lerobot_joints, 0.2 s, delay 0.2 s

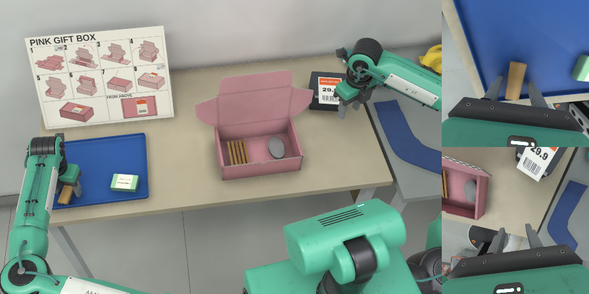R joints 106 49 -88 97 -78 103 -149, 589 -271 197, 0 0 -100, 34 -94 0, 45. L joints 96 65 -100 75 93 -86 -14, 630 560 25, 0 0 -100, -40 -92 0, 56. Torso joints 464. Base. Camera -208 282 1286, 57 -13 -81, -24 -97 -1
{"right_j1.pos": 105.9, "right_j2.pos": 48.5, "right_j3.pos": -87.7, "right_j4.pos": 97.3, "right_j5.pos": -77.6, "right_j6.pos": 102.6, "right_j7.pos": -149.4, "right_grip.pos": 40, "left_j1.pos": 95.6, "left_j2.pos": 64.7, "left_j3.pos": -99.6, "left_j4.pos": 74.9, "left_j5.pos": 93.3, "left_j6.pos": -86.1, "left_j7.pos": -13.5, "left_grip.pos": 51, "t1.pos": 464.4, "forward.pos": 0.0, "left.pos": 0.0, "turn_left.pos": 0.0}

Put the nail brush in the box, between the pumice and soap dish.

{"right_j1.pos": 105.9, "right_j2.pos": 48.5, "right_j3.pos": -87.7, "right_j4.pos": 97.3, "right_j5.pos": -77.6, "right_j6.pos": 102.6, "right_j7.pos": -149.4, "right_grip.pos": 41, "left_j1.pos": 95.1, "left_j2.pos": 64.6, "left_j3.pos": -99.5, "left_j4.pos": 74.9, "left_j5.pos": 93.2, "left_j6.pos": -85.7, "left_j7.pos": -13.5, "left_grip.pos": 48, "t1.pos": 464.5, "forward.pos": 0.1, "left.pos": -0.1, "turn_left.pos": 0.0}
